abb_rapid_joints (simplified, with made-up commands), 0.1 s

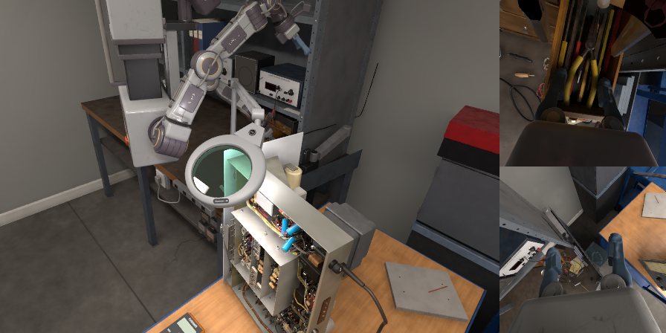R joints 155 -9 -7 33 -7 -79 20, 514 -182 630, 69 -14 -71, -20 -98 0, 72. L joints 106 -5 35 59 42 -6 -4, 587 114 123, 55 13 -83, 22 -98 0, 46. Torso joints 787. Base. Camera -104 -1135 841, 36 77 -53, 92 -40 5
T_ROB_R: MoveAbsJ [154.7,-8.6,-6.8,32.7,-6.7,-78.8,20.5], v10, fine, tool0;
T_ROB_R: g_MoveTo 72.0;
T_ROB_L: MoveAbsJ [105.8,-4.8,35.3,59.1,42.2,-6.0,-3.6], v10, fine, tool0;
T_ROB_L: g_MoveTo 46.1;
Set_torso [786.5];
Set_base [0.0,0.0,0.0];

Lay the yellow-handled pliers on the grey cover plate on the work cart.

T_ROB_R: MoveAbsJ [154.7,-8.6,-6.8,32.7,-6.7,-78.8,20.4], v10, fine, tool0;
T_ROB_L: MoveAbsJ [105.6,-4.6,35.4,59.1,41.8,-6.0,-3.6], v20, fine, tool0;
T_ROB_L: g_MoveTo 36.1;
